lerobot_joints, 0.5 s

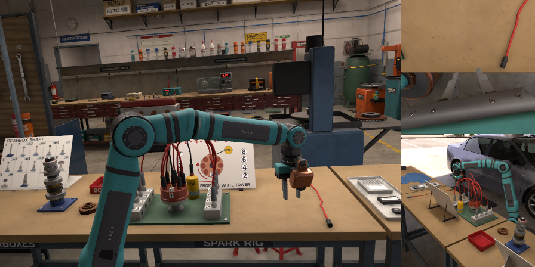R joints 49 13 90 -2 77 102, 534 -552 108, -3 -1 -100, 49 -87 -1, 38. Base. Camera -539 -661 598, 90 38 -22, 37 -92 -7
{"j1.pos": 48.9, "j2.pos": 13.5, "j3.pos": 89.9, "j4.pos": -1.7, "j5.pos": 77.3, "j6.pos": 102.1, "grip.pos": 34, "forward.pos": 0.0, "left.pos": 0.0, "turn_left.pos": 0.0}

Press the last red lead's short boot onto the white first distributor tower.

{"j1.pos": 46.6, "j2.pos": 24.8, "j3.pos": 76.9, "j4.pos": -20.6, "j5.pos": 88.9, "j6.pos": 117.9, "grip.pos": 34, "forward.pos": -0.1, "left.pos": -0.1, "turn_left.pos": 0.0}
